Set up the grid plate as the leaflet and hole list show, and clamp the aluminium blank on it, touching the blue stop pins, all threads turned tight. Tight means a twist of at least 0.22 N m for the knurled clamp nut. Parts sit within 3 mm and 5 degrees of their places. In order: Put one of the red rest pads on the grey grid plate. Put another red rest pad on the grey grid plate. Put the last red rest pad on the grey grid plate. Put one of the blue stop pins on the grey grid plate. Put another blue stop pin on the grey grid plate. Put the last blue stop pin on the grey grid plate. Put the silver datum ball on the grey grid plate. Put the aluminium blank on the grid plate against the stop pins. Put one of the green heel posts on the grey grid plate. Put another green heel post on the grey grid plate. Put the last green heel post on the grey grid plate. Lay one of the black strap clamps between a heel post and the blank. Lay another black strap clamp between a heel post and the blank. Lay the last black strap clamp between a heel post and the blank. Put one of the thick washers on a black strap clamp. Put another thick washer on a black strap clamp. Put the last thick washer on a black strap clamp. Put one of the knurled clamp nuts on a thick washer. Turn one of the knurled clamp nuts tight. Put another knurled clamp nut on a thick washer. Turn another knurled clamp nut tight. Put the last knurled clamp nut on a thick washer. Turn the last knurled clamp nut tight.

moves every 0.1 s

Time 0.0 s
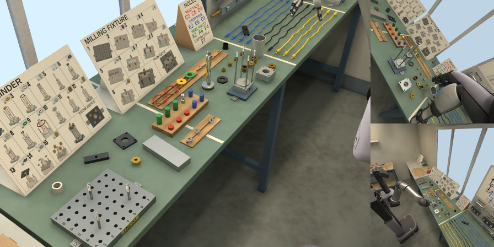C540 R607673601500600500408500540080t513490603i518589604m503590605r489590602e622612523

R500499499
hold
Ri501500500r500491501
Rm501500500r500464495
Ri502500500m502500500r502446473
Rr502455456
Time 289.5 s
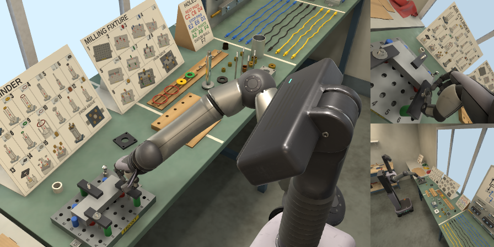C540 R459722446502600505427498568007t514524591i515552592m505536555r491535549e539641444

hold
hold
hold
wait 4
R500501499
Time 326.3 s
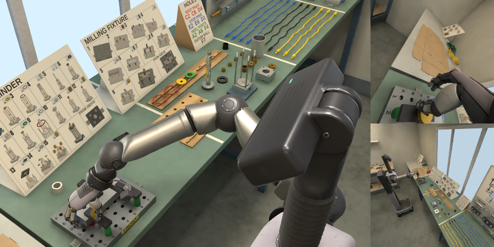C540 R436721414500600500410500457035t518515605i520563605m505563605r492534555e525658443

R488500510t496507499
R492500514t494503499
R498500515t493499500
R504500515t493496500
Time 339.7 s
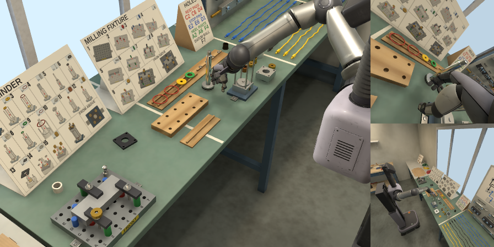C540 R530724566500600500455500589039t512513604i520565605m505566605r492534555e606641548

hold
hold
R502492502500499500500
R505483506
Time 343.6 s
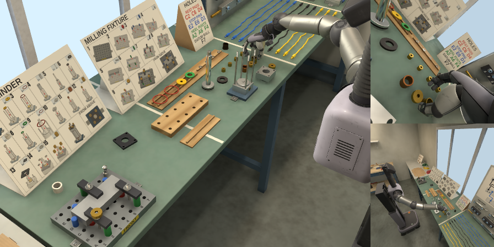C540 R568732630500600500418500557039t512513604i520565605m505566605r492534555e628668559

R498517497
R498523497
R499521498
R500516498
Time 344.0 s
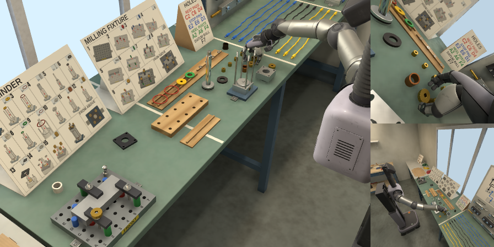C540 R568738630500600500418500557039t512513604i520565605m505566605r492534555e626671559

hold
R500503498
hold
Rt500504500i500496500m500496500
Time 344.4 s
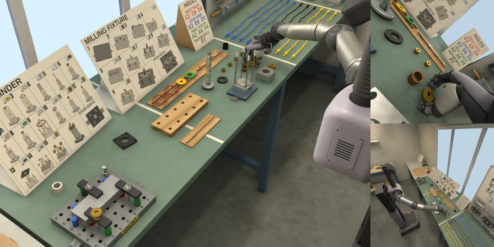C540 R568741630500600500418500558039t512513604i520565605m505566605r492534555e626672559

Rt500505500i500490500m500495500
Ri500495500m500495500
Rt500504500i500495500m500495500
Rt500503500i500497500m500495500
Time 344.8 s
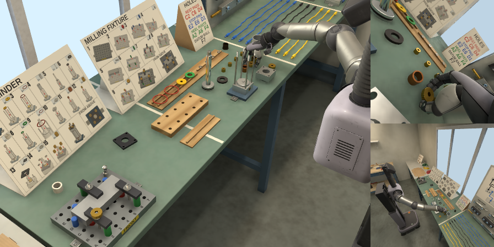C540 R568741630500600500418500557029t512518604i520559605m505560605r492534555e626672559

Rt500503500m500495500
Rt500503500
Rt501505499i499497499m500497499
Rt502516496i499492498m500493497r500500498
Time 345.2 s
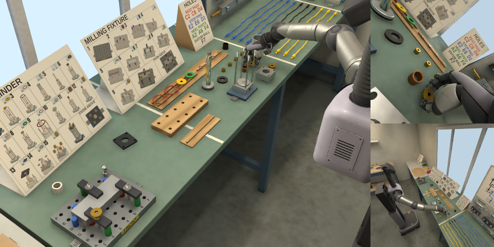C540 R568741630500600500418500557024t512519604i520556605m505557606r492534555e626672559

Rt503525491i498488496m500488495
Rt502525491i498488496m500488495r500500498
Rt502525491i498487496m499487495r500500498
Rt502523492m499487495r500500498
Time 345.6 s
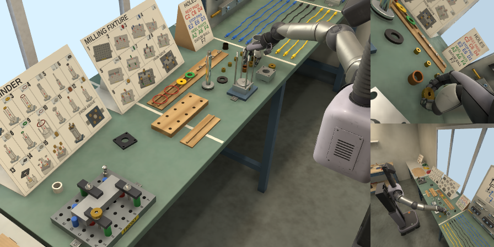C540 R568741630500600500418500557021t513522604i520555605m505556605r492534553e626672559

Rt501521493i498488497m499488496r500500498
Rt501518495i499491498m500491497r500500498
Rt500514496i499493498m500493497r500500498
Rt500510498i499495499m501495498r500500498
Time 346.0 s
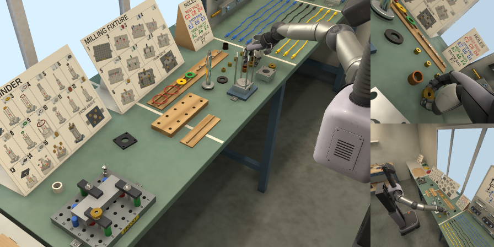C540 R568741630500600500418500557021t513521604i520555605m504556605r492534550e626672559

R500497499t499506499i499497499m501497499r500501498
R500493499t499504499i500498499
R499483497500499500500t500504499i500499499m500498499
R497470493500497500500t500505499i500498500r500500501e510488500
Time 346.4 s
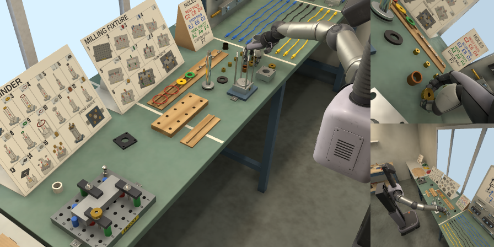C540 R568739630500600500418500557023t512520604i520555605m505556605r492535548e626671559

R492456487500494500500t501510498i499497499m500496498e515483498
R487446478500491500500t501515496i499493498m500493497e517479498
R482440470500487500500t502519495i498491498m500491497r500501499e516474496
R479438464500485500500i499492498e514476496
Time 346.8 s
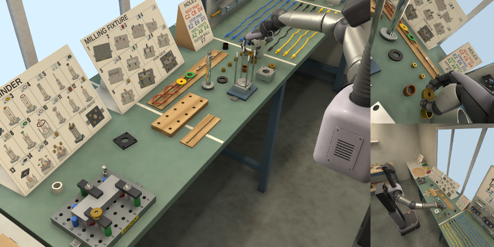C540 R564723624500600500413500549021t512521604i520555605m506556605r492535549e632664558

R477437461500483500500i499492498m499490497r500501498
R476438460500483500500t501516496m499491497
R475438459500482500500t501513496i499493498m499492497
R474440458500482500500t501511497i499495498m500494498
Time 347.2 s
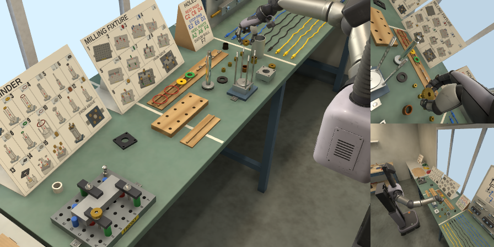C540 R556703611500600500405500532021t512521604i521554605m505556605r492536547e635657557

R473447455500480500500t501509498i499496499m500495498
R470457450500478500500t501508498i499497499
R467472446500476500500t501509498i499496499
R464487441500474499500t500510498m500494498
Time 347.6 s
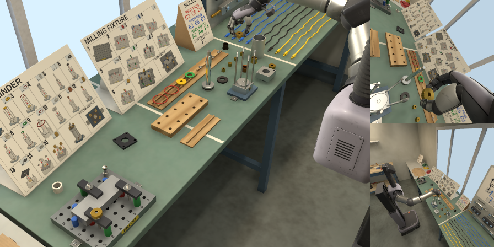C540 R547688595500600500400500508022t513521604i520555605m505556605r492536547e632651555

R462502439500474500500t500512497i499495499e481499501
R462516439500474500500i499494499
R464527442500474500500
R465535444500475500500t501512497
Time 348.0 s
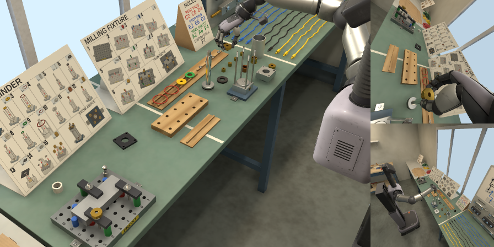C540 R533693573500600501403500474022t512521604i520555606m505556605r492536547e623651555

R467539446500476500500
R468539448499478500500t501510498i499496499
R474534456499481500500t501509499m500495499
R480525467500486500500t501508499i499497499
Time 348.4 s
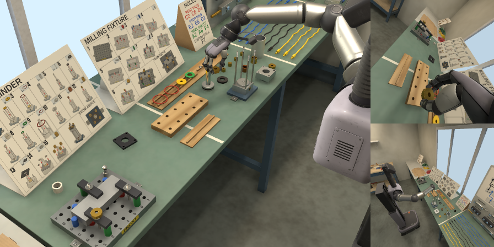C540 R524704559501600500412500453022t512521604i520555606m505556605r492536547e615653555

R488515479500491501500m500496499
R494507489t500506499i500498499m500497499
Rt500504499r500500501
Rt500503499i500499499m500498499r500499502
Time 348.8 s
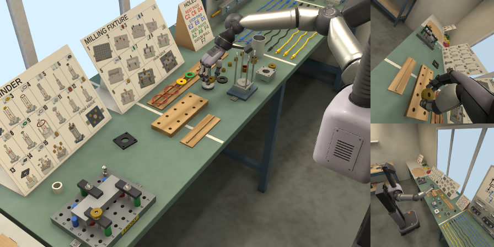C540 R521708554500600500416500446023t512520605i520555605m505556606r492536547e611655555

Ri500499500r500499503
Rt500505499r500499503
Rt500509498i499497500m500496499
Rt501514497i499494499m500493498r500500499
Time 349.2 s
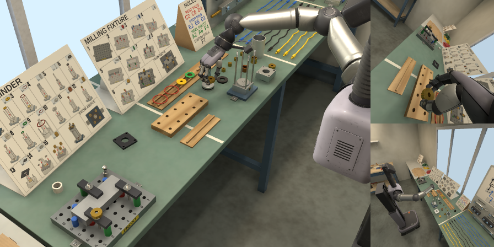C540 R521708554500600500416500446023t512520604i520555606m505556606r492535551e611655555

Ri499493498
Rm500492497
Rt500510498i499495499m500494498r500501498
Rt500508498i499496499m500495498
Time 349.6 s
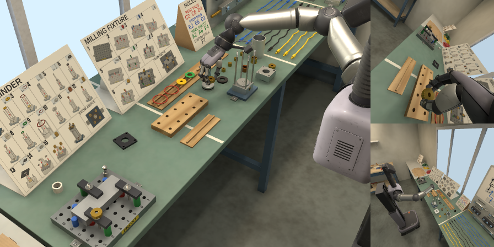C540 R521708554500600500416500446022t512521604i520554605m505556606r492535549e611655555

Rt500506499i500498500m500496499 B500501501
Rt500504499m500497499r500500501 B500505507
Rt500504499i500498499r500499502 B501513520
Rt500503499i499499499r500499503 B502523535
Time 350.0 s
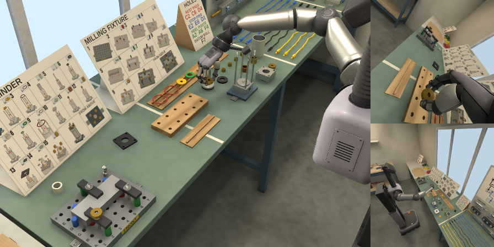C540 R517708550499600499417499444023t512520605i521555606m505556606r492536549e607655553

Rm500498499r500499503 B502532548
Rt501506499i499498500m500497499r500499503 B501539558
Rt501511498i500496499m500495498r500500501 B501544565
Rt501516496i499493498m500492497r500500499 B501548570
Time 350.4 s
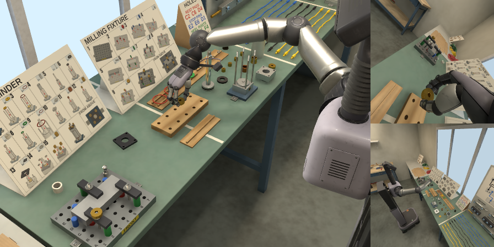C540 R491709518500600500428500431023t512520604i520555606m505556605r492534552e580655537

Rt501518496i499492498m499491497r500500498 B501549573
Rt501516496i499493498r500500498 B501548572
Rt501514497i499494499m500492498r500500498 B501545568
Rt501511498i499495499m500494498r500501498 B501540561
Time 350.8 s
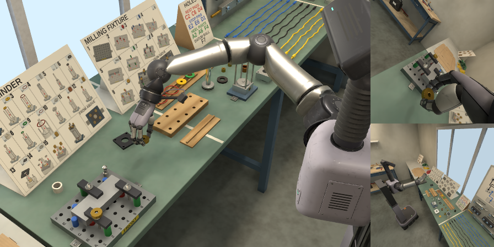C540 R467709471500600500444500417021t512521604i520554605m505556606r492534550e550655509

Rt500508498i499496499m500495498r500501498 B501533551
Rt500506498i499497499m500496498 B501525538
Rt500505499i500498499m500496499r500500501 B501516525
Rt500504499i500499499m500497499 B501507511
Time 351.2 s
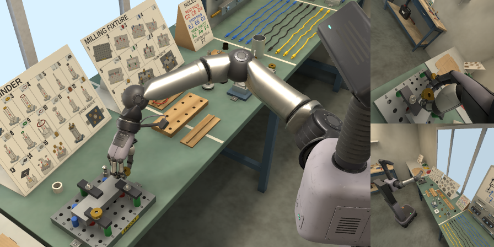C540 R458708442500600500455500411022t512520604i520555605m505556606r492535549e535655490

Rt500505499r500499503
Rt500508499i499497500m500496499r500500501
Rt501511498i499496499m500494498
Rt501513497i499494499m500493498r500501498
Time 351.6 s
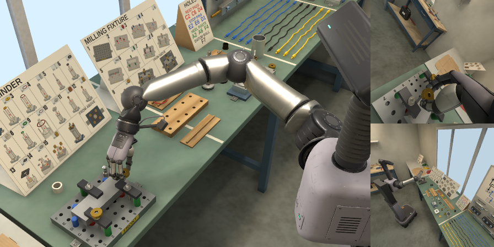C540 R458709443500600500455500411022t512521605i520555606m505556606r492535550e535655491

Rt501510498i500495499m500494498
Rt500507498i500497499m500495498r500501498
Rt500506499m500496499
Rt500504499i499499500m500497499r500499501
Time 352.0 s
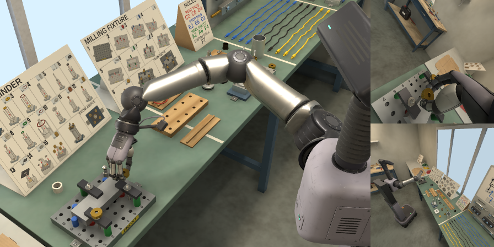C540 R458708443500600500455500411022t512520605i521554605m505556606r492536548e535655491

Rr500499502
Rr500499503
hold
Rt500504499
R501500499r500499501
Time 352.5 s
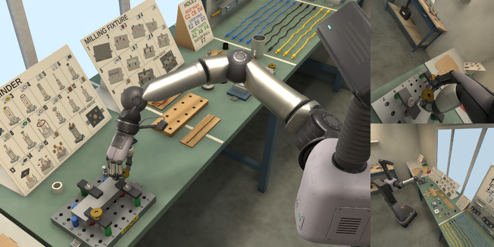C540 R458708443500600500455500411023t512520604i520555606m505556606r492535551e535655490

R502506501
R503513502500501500500t500507499i500497499m500496499
R503519503t500509498m500495498r500501499
R503520503i500496499r500501498
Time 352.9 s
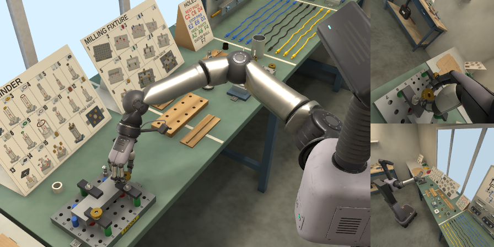C540 R459713444500600500454500411022t512520604i520554606m505556606r492535551e535656491

R502514502
Ri499497499r500501498
R501502499
hold
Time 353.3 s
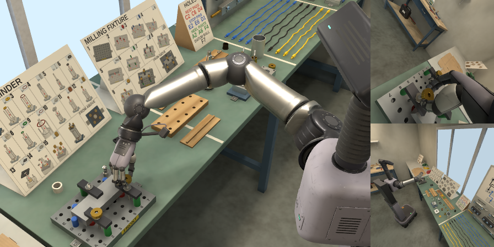C540 R459716445500600500454500411022t512520604i520554605m505556606r492536549e535658492

Rt500509498
Rt501510498i500496499m500494498r500500499
Rt501511498
Rr500500499
Rt500510498i499496499r500500499
Rt500508498i499497499m500495498
Rt500507499
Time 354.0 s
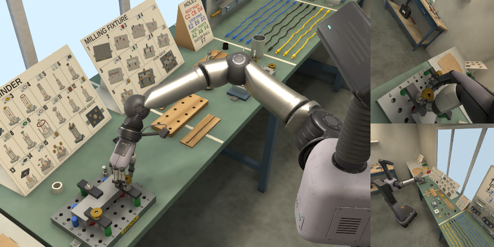C540 R459716444500600500454500411022t512521604i520554605m505556606r492536547e535658492

Rt500506499i500498500m500496499r500500501
Rt500505499r500499502
R501499499501501500500
Rt500505499i499499499r500499502
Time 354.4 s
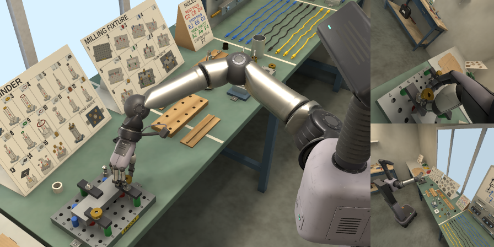C540 R459716445500600500454500411022t512520605i521554606m505556606r492535549e535658492

R501500499t500504500m500497499r500500502
R501501499t500503500r500500502
R501502498t500505499r500500502
R501504498
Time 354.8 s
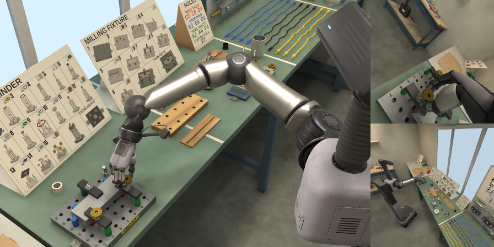C540 R459717445500600500453500411023t512519605i520555605m505556606r492535551e535658492

R501505498i500499500
R501505499t500506499i500498500
R501503499t500509498i500497500m500495498r500500499
R501502499r500500498
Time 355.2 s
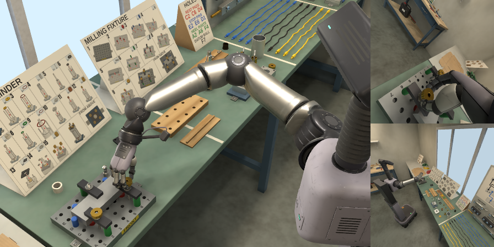C540 R459718444500600500454500411022t512520605i520555605m505556606r492535552e535658492

Rt500508498
Rt500506499m500496499
Rt500505499i499498499
Rt500504500i500499500m500497499r500500501
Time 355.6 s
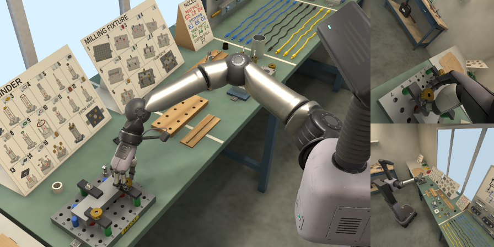C540 R459719444500600500453500411022t512520605i520555605m505556606r492535550e535658492

Rt500503500
Ri500499500r500500502
hold
Rm500498499r500499502
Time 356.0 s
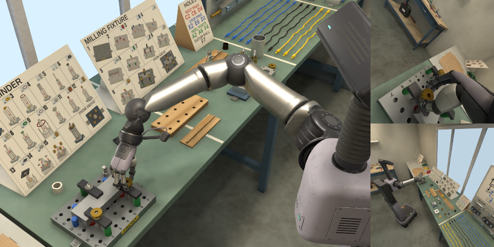C540 R459719444500600500453500411023t512519605i521555606m505556606r492535552e535658492

Rt501503499
Rr500499502
hold
Rr500500501
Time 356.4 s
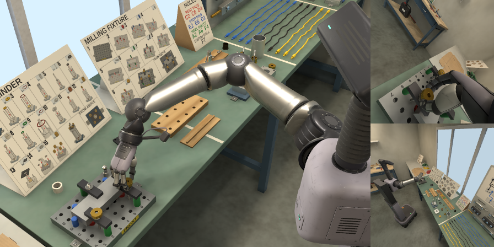C540 R459719444500600500453500411023t513519605i521555606m506556606r492534554e535658492

Rt500507499i499498499m500497499
Rt500509498i499497499m500496499r500501498
R501499500t500510498m500495499r500500498
Ri499496499r500500498
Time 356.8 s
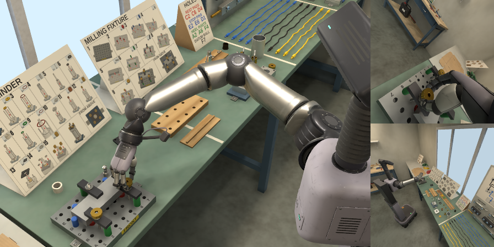C540 R459719444500600500454500411022t513520604i520555605m506556606r492534552e535658492

Rm499495498r500500498
Rt500507498i500497499r500500498
Rt500506499r500500498
Rr500501498
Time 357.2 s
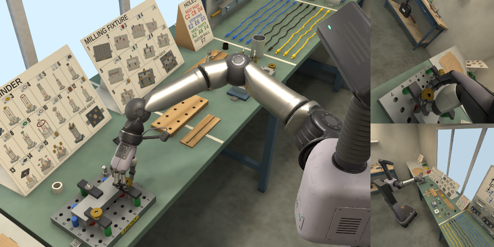C540 R459719445500600500454500411022t513520604i520554605m505556606r492534550e535658492

Rt500510498i499496499m500494498
R501500499t500511497
R501501499500501500500t500510498r500501498
R501502499500506500500t500509498
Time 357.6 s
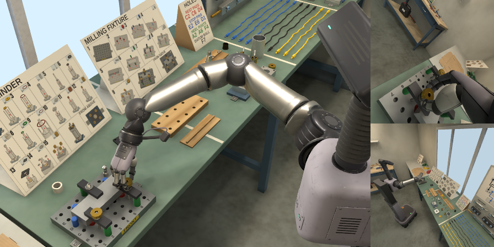C540 R459719445500600500453500412021t513521604i520554605m505556606r492535549e535658492

R501502499500512500500
R500501500500520500500m500495498
R500500500500526500500t500508498
R500500501500525500500i500497499
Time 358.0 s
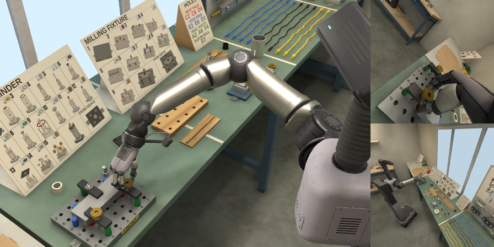C540 R459720444500600500437500422022t513521604i520555605m505556606r492536547e537655492

R500500501500520500500t500506499m500495499
R500500501500512500500t500502500i500499500m500498500e503492499
R500500500500506500500t500499500i499500500m500501500
Rt500498500i499502500m500502500
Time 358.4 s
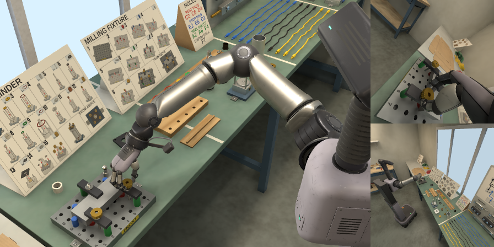C540 R459720445500600500424500434023t513520605i521556605m505557606r492536547e538651492

Rt500497500i499503500m500503500
Rt500496500i500504500m500504500
Rt500496500i500507500m500505500r500499503
R501499499i500507499m500504499r500498505
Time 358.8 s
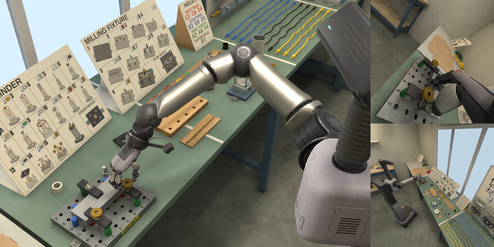C540 R459720445500600500424500435033t512516604i520562606m505563606r492535549e538651492

Ri500504500r500498506
Ri500501500r500499505
hold
Ri500499500r500500502
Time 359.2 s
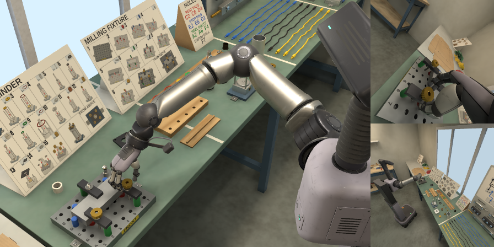C540 R459720445500600500424500435036t512515604i520564605m505564605r492534555e538651492

hold
Rr500500501
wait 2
R499499495
R497499491
R496499487
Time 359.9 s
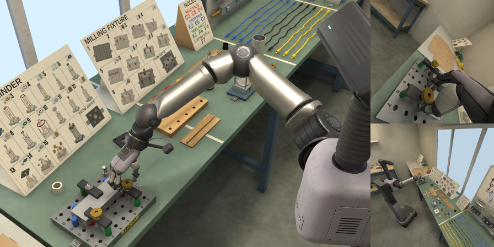C540 R459720444500600500424500435036t512515604i520564605m505564605r492534555e537651491

R497499486
R496499485
R494499484
R490499485t502506500
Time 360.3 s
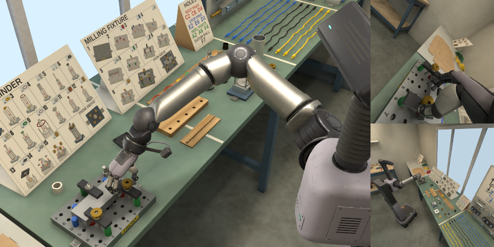C540 R458720440501600500424501435043t512508605i520564605m505564605r492534555e535650488

R486499489t501509500
R484499496t499511499
R483500503t497512499
R486500510t494510499
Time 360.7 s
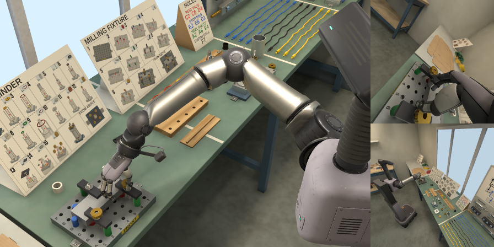C540 R453720437500600500424500435035t519516604i520564605m505564605r492534555e532651485

R490501515t492505499
R497501517t491500500
R504501516t492496500
R510501513t493492501
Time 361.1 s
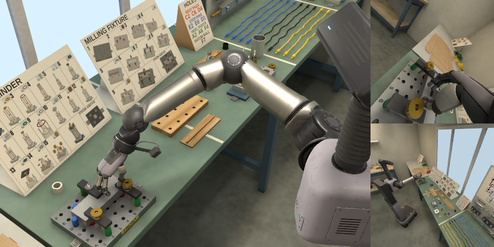C540 R451720441500600500424500435025t512526603i520564605m505564605r492534555e532653486

R515501509t496490501
R517500503t499487502
R518500497t502487502
R515500490t505489501
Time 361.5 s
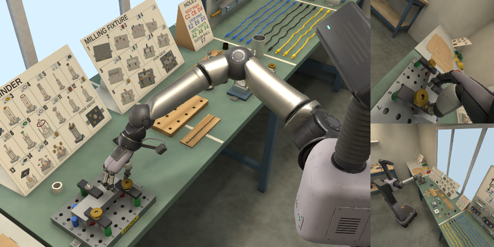C540 R455720444500600500424500435035t504516604i520564605m505564605r492534555e535652489

R511499485t508493501
R504499483t509497501
R498499483t509502501
R492499486t508505500
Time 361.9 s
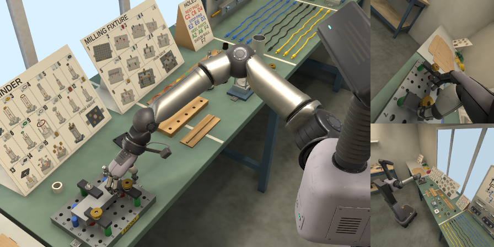C540 R457720440500600500424500435046t511505605i520564605m505564605r492534555e535649488

R487500490t506509500
R485500496t503511500
R484499502t499512499
R487499508t497512499
